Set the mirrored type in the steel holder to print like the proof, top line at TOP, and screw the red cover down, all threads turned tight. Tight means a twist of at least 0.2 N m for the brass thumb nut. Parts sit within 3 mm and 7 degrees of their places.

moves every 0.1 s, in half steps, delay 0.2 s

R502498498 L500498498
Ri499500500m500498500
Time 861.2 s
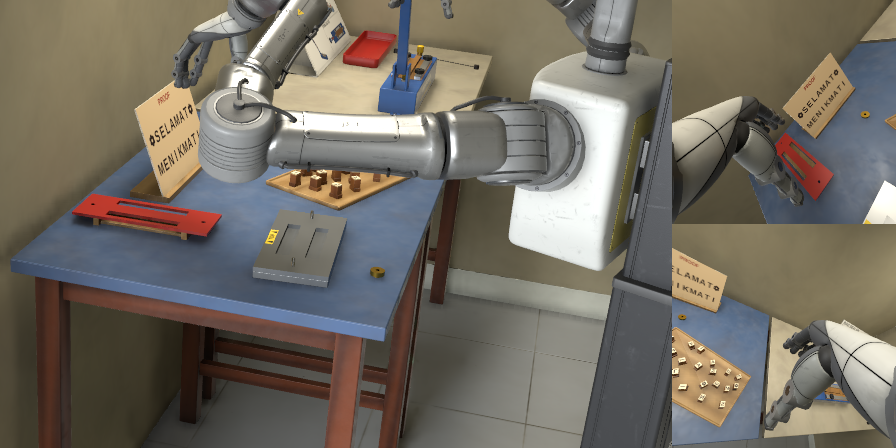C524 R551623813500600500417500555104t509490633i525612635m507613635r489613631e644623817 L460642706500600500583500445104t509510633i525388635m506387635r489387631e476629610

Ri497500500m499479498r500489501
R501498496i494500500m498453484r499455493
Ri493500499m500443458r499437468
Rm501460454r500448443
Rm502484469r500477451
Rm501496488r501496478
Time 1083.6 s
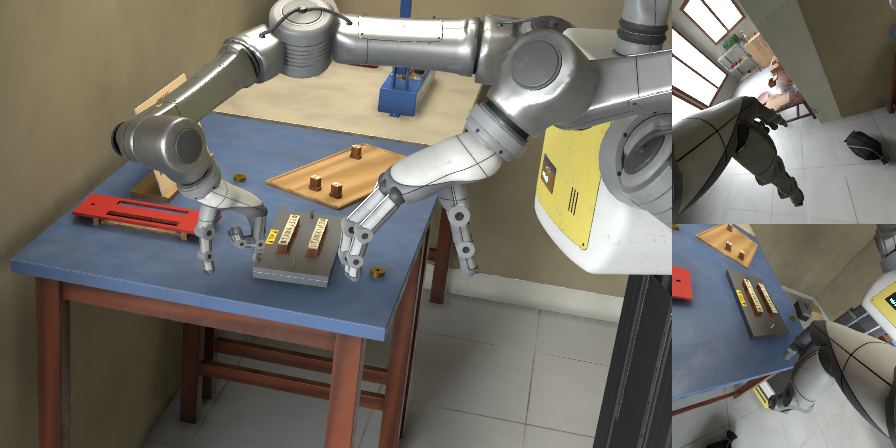C524 R471686638503600500580498560048t511507634i516595636m506547580r489544571e495607686 L527623509500600500599500516104t509510633i525388635m506387635r489387631e638553494

R433500619500462502500t498490499i500510499
R433502619502462502500t499492499i501508499
R431504619502460502500
R431506619501460504500
R433506619501462504500
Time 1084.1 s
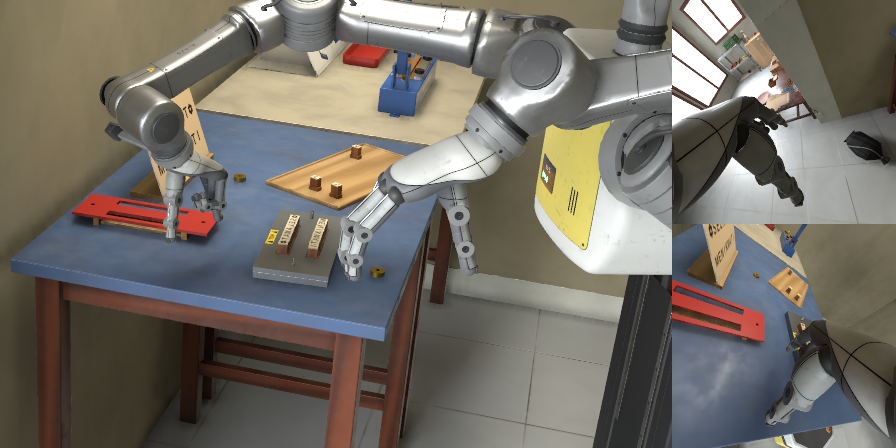C524 R453687669502600500555499583073t509491633i516611635m506547580r489544571e497603698 L527623509500600500599500516104t509510633i525388635m506387635r489387631e638553494

R439506612501464504500
R443506601501468504500
R456506577502476502500
R469506555500482502500
R482502531500488502500
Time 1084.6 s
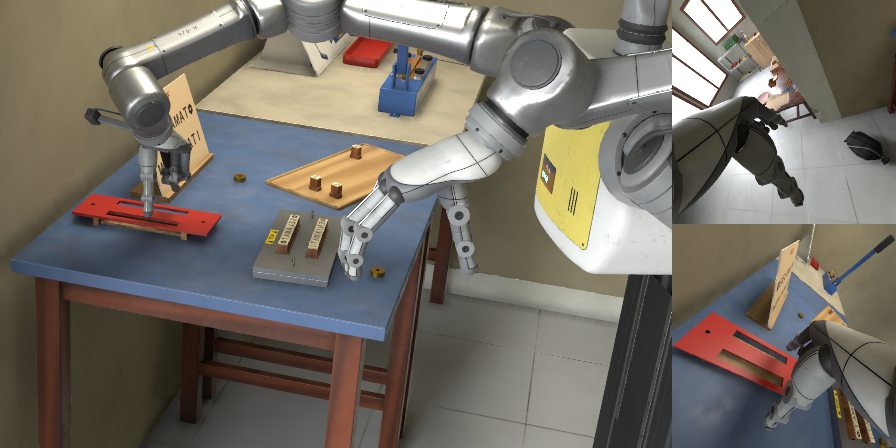C524 R436689698501600500527500596074t509490633i517612634m506547580r489544571e499603708 L527623509500600500599500516104t509510633i525388635m506387635r489387631e638553494

R493500515
R499498506502498502500
hold
hold
hold
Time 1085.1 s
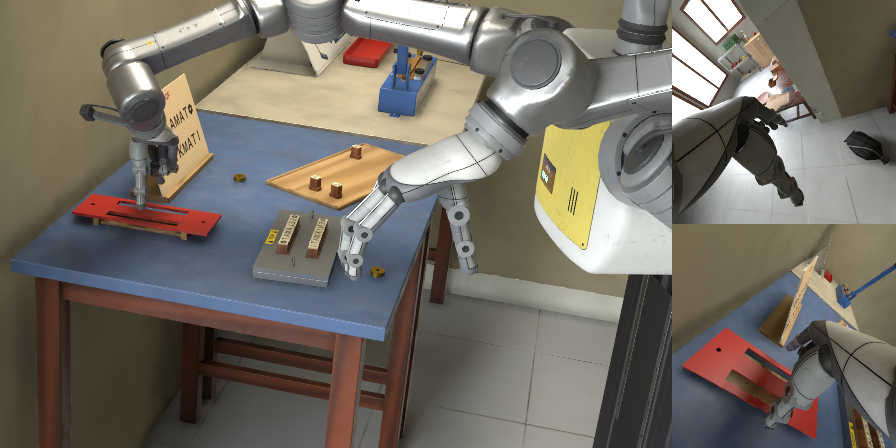C524 R432689704501600500520500598074t509490633i517612634m506547580r489544571e499603709 L527623509500600500599500516104t509510633i525388635m506387635r489387631e638553494

hold
hold
R502498498
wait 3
Rm500499501
Ri502501500m500500512
Ri506501500m499515537
Ri507500500m499539549
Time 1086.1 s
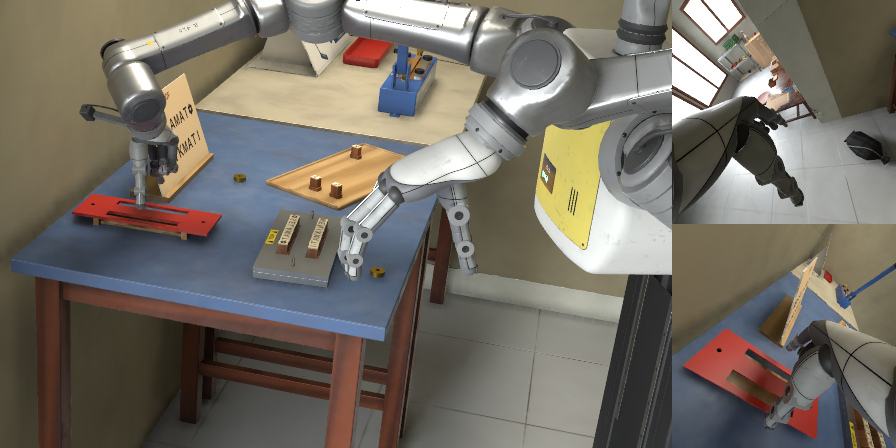C524 R432689703500600500520500598073t509490633i517612634m507547581r489544571e499603709 L527623509500600500599500516104t509510633i525388635m506387635r489387631e638553494

Ri506500500m501561538
Rm501544516
Rm501526502
Rm500510500
hold
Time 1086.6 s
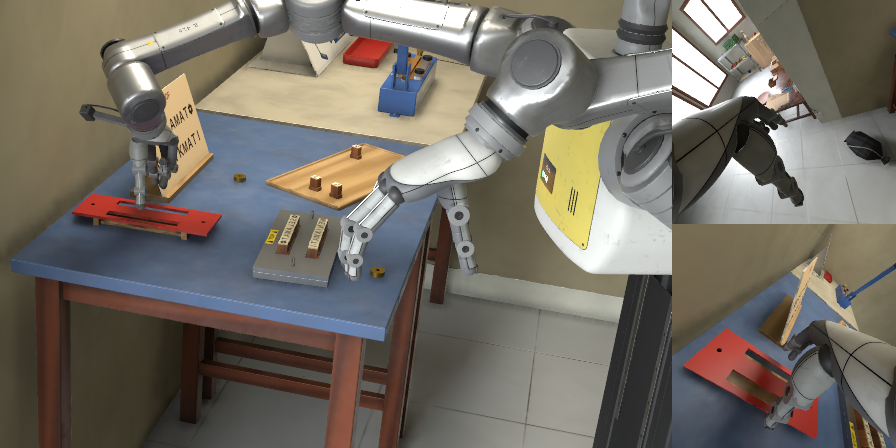C524 R432689703500600500520500598100t509490633i525608636m506605635r489544571e499603709 L527623509500600500599500516104t509510633i525388635m506387635r489387631e638553494

R502506500t500502501i501502499m500499500
R502520500m500498500
R502532500
R502540500t500501500
R502536500
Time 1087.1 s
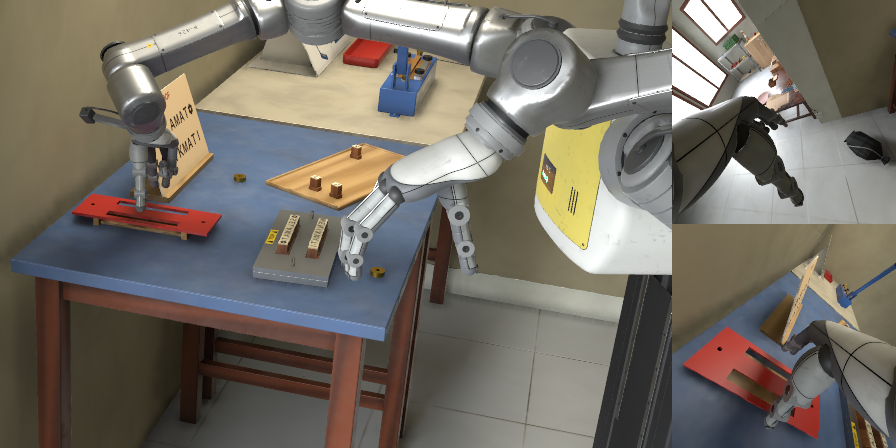C524 R432692703500600500520500598099t509492634i526605637m506610635r489544571e499606708 L527623509500600500599500516104t509510633i525388635m506387635r489387631e638553494

R502526500
R504514501
R504506501
hold
hold
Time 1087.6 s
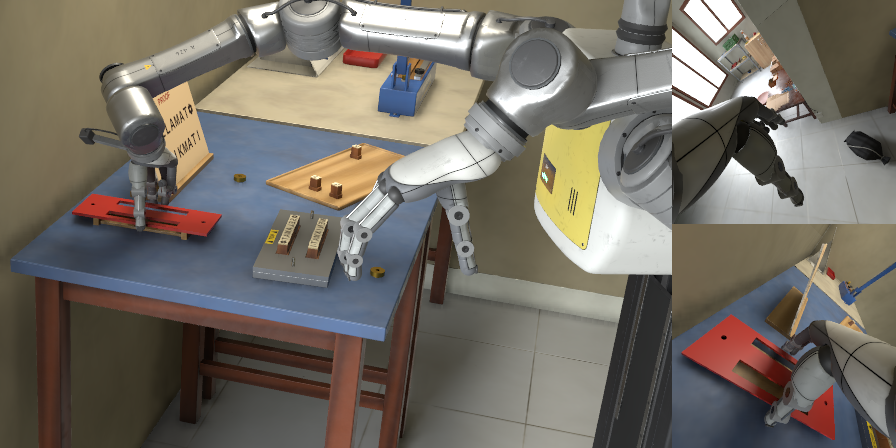C524 R432700703500600500520500598099t509492634i526605637m506610635r489544571e498610707 L527623509500600500599500516104t509510633i525388635m506387635r489387631e638553494

hold
Rt501504500m500497500
Rt501507500i500501498m500493500
Rt502510500i500497498m500491500
Rt501505500i500494499m500495500
Rt500501500i500498499m501500500
